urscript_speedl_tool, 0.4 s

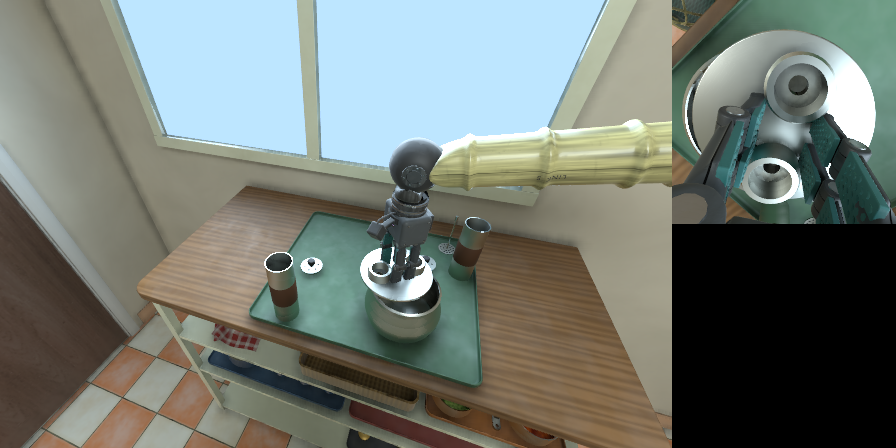R 129 445 424, 0 100 0, -28 0 96, 39. Base. Camera 602, 0 62 78, 100 0 0

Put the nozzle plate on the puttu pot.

speedl(in_tool([-0.036, -0.052, 0.044, 0.00, 0.00, 0.00]), a=5)
rq_move(187)
set_base([0.000, 0.000, 0.000])
